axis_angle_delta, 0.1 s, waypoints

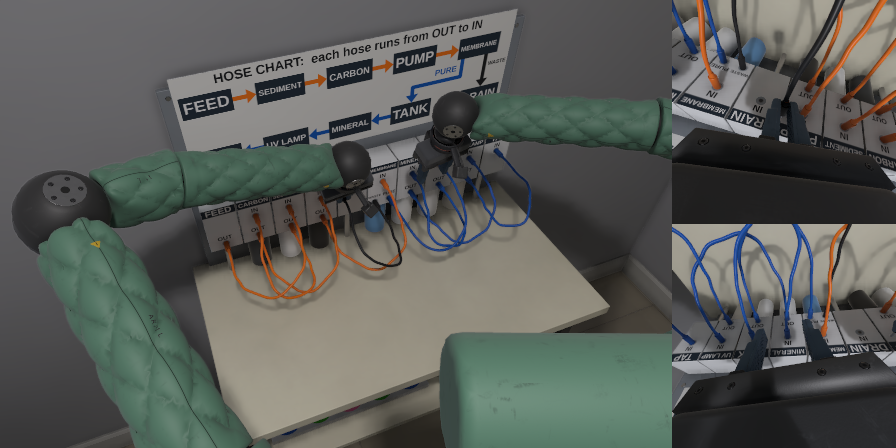R 783 -233 1057, 32 -2 -95, -18 98 -8, 50. L 813 -29 1018, 51 -9 -86, -6 99 -14, 11. Camera -40 217 1827, 68 -18 -71, -28 -96 -3

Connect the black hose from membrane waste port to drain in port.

right position: -0.5 -5.1 1.0; rotation: 0.53 0.80 0.28 3.8
left position: 0.4 -2.2 -1.5; rotation: 0.21 -0.51 0.84 0.2; gripper: 0.0
